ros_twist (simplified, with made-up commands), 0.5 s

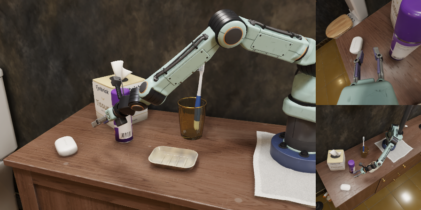R 368 -455 106, 4 -83 -55, -100 -2 -5, 28. Camera 802 232 474, -65 -66 -37, -71 71 -3

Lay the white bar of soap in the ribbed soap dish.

twist: {linear: {x: 0.079, y: -0.106, z: -0.058}, angular: {x: -0.08, y: 0.03, z: 0.58}}
gripper: {position: 0.024}
